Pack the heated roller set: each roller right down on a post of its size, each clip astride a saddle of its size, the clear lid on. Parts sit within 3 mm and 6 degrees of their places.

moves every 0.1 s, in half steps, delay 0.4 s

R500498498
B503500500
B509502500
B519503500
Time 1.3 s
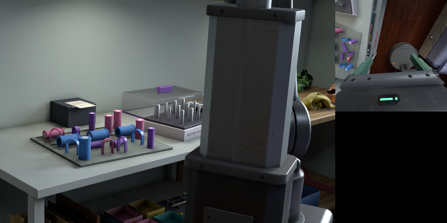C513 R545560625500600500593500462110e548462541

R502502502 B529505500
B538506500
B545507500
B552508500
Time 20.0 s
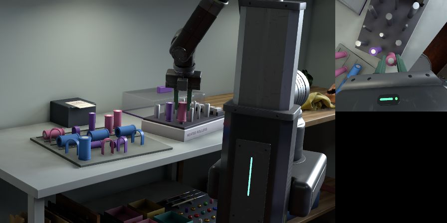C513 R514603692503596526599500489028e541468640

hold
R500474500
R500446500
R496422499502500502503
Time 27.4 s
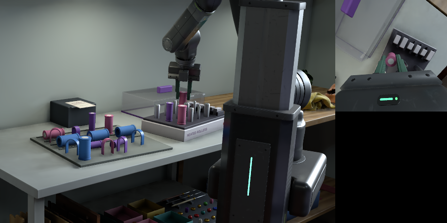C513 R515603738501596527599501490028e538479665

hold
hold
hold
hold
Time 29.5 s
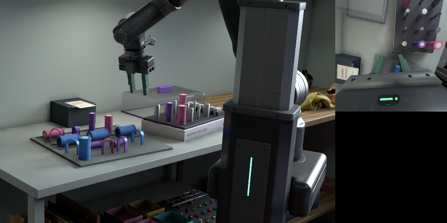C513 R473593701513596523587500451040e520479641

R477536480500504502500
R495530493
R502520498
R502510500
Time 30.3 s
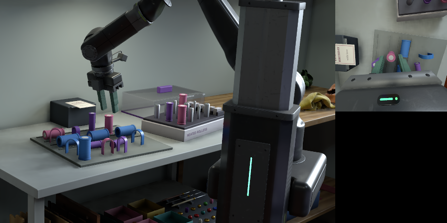C513 R455605685515597521581500441040e506488637

hold
R504498503
hold
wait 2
R500518498
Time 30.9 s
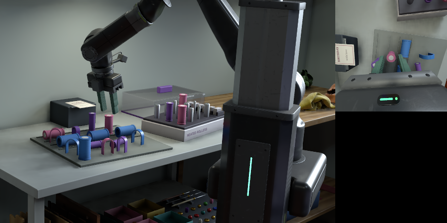C513 R455605685515597521581500441040e506488637

R500536498498500500500
R500542500
R502534500
R504518499
R502506500
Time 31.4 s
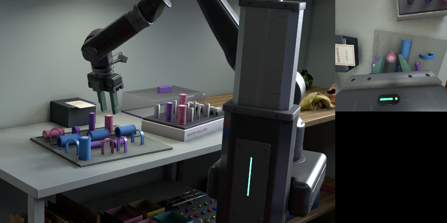C513 R455608685515597521581500441040e504490638

hold
R502498500500500500460
hold
hold
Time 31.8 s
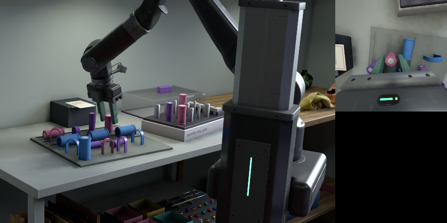C513 R455614685515597520581500441040e502492638

hold
hold
hold
hold
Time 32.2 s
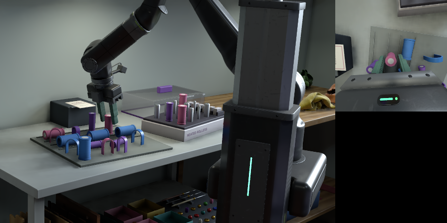C513 R455614685515597520581500441028e502492638

hold
R512478504500496500500
R525456510500492500500
R545442520500484500500
R562440529500474500500
R573444534500470500500
R579448535500470500500
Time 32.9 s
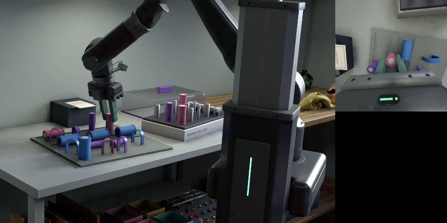C513 R457609686515597521582500443027e506489638

R581452536500470500500
R581454536500468500500
R581456538500468500500
R581456538502468498500
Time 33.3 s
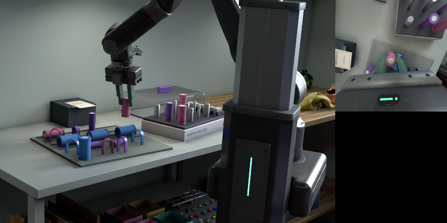C513 R472597693510597523593500462027e521477639

R581458536502466498500
R581462536500466500500
R581474536500468500500
R576488533500470500500
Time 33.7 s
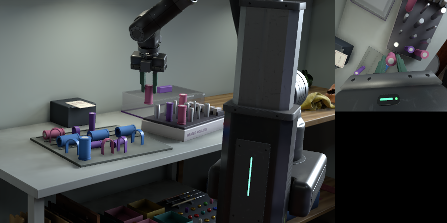C513 R490587701504597525599500486027e537469639

R551508521500480498500
R523522510500492498500
R506524503
R504516499500498500500
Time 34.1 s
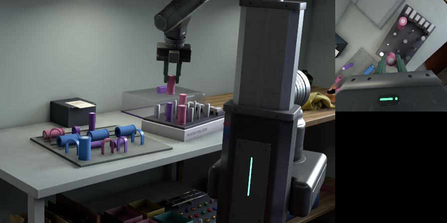C513 R507582709497597525599501511027e550464638

R502508498
hold
hold
R502498498
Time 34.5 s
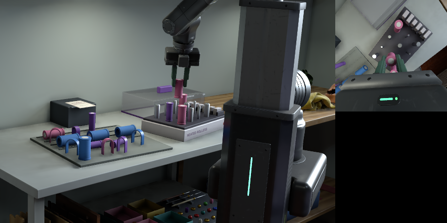C513 R510586710497597525599500515027e549465641

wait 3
R500500498
hold
hold
R502498498
hold
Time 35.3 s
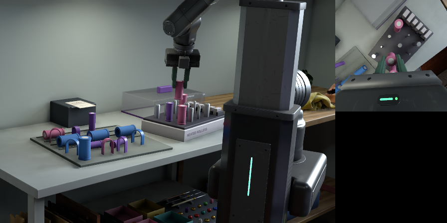C513 R510587710496597525599500515027e549465641

R502504498
R504516499
R504524499502502500500
R502524500
R502524498
R502528498
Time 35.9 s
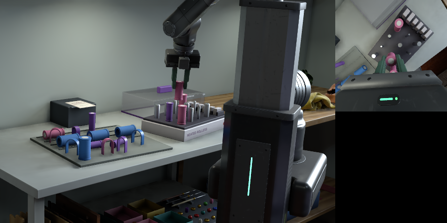C513 R510588710496597525599500515027e548466641

R502534500
R502540498
R502538498
R502532498
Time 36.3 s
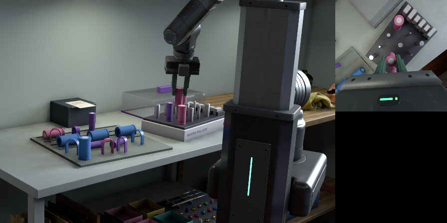C513 R510594710496596526599500514028e544468644

R502522498498500500510
hold
hold
hold
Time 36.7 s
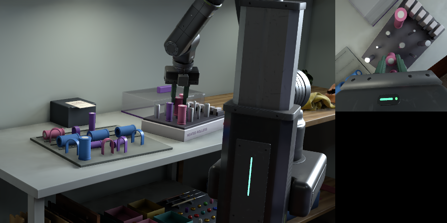C513 R510603710496596526599500514027e540471649

hold
hold
hold
hold
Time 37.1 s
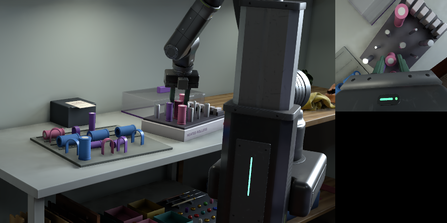C513 R511604710497597525599500515037e539472650

R500474500
R498446500502500500497
R483426493
R463422488
R437448479
R415482474
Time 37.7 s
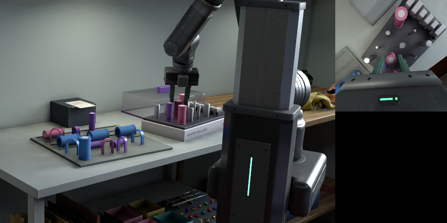C513 R510598710496597526599500514037e542469647

R403508472
R403518472
R406522470
R408520470498498502500
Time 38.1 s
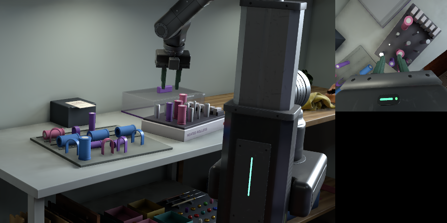C513 R497587706497596526599499514034e542467640

R408520470
R405520472500500502500
R405520472
R407522472
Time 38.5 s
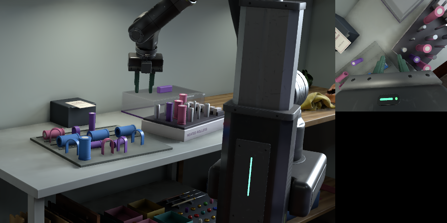C513 R475592700497597526599499515034e529473640

R409524473
R417526474
R444526483
R471526491
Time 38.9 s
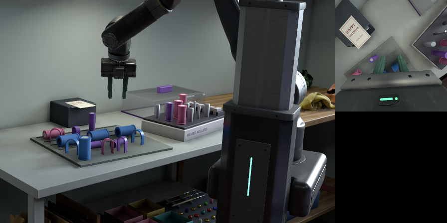C513 R454596693496597526599500515034e515481639

R490522496
R498516500
hold
R502502500
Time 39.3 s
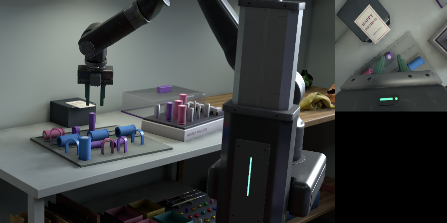C513 R441603689497597526599500515034e506489638

hold
hold
R502516502
R502534502500498500500
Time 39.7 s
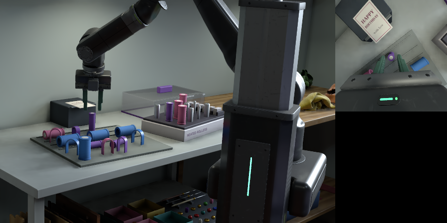C513 R440605689496597526599500515034e504490638

R502540502
R504534501
R504520501
R502506500
hold
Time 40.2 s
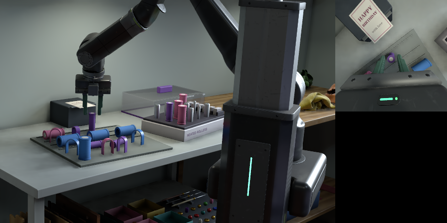C513 R440611690496597526599500516034e502493639

R502498500500500500466
hold
hold
hold
hold
